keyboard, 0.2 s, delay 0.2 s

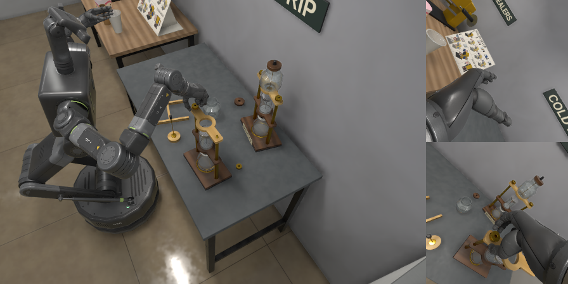R -70 807 799, -1 100 0, 81 1 59, 34, tips 15 22 124, 24 72 126, 7 71 125, -10 40 65, -22 40 58. L -554 770 1425, 99 -12 -7, -8 -7 -99, 96, tips 15 12 123, 21 -106 124, 4 -106 125, -13 -107 122, -28 -104 102. Base. Camera 1138, 0 79 61, 100 0 0

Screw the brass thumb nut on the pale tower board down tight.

R> r1 q18
